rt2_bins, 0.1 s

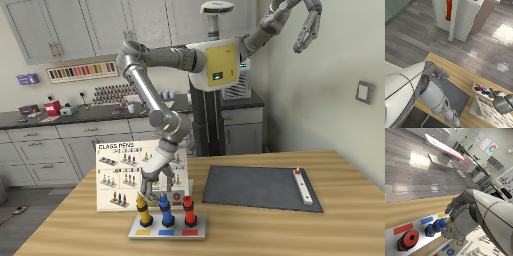R 597 -614 154, -1 2 -100, 12 -99 -2, 36, tips 14 25 134, 25 77 135, 7 77 136, -11 44 71. L 694 -204 586, -43 -54 -73, -79 -17 59, 104, tips 9 10 133, 25 -112 135, 6 -113 135, -11 -113 131. Base. Camera 1109 -708 593, -83 38 -40, 46 88 -12

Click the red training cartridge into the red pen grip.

0 129 138 138 128 128 130 165 128 128 128 128 128 128 128 128 128 128 128 128 128 128 128 128 128 128 0 128 128 128 128 128 128 128 128 128 128 128 128 128 128 128
